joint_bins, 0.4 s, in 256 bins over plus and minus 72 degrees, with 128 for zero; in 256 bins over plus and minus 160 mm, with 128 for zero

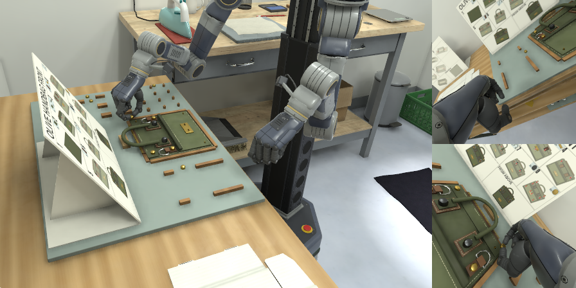R joints 45 28 -56 104 17 -81 13, 514 -191 31, 1 0 -100, 100 10 1, 2, tips 17 34 106, 18 56 108, 7 45 63, -10 43 56, -22 42 51. L joints 34 14 -10 120 24 -102 -26, 417 272 70, -1 0 -100, -97 26 1, 6, tips 18 -31 107, 18 -62 108, 7 -44 74, -9 -40 66, -21 -39 60. Torso joints 554. Base. Camera 1077 735 640, -60 -58 -55, -72 70 4

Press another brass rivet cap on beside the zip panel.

129 126 127 130 131 128 123 0 128 128 128 128 128 128 128 128 128 128 128 128 128 128 128 128 128 128 128 128 128 128 17 128 128 128 128 128 128 128 128 128 128 128 128 128 128 128 128 128 128 128
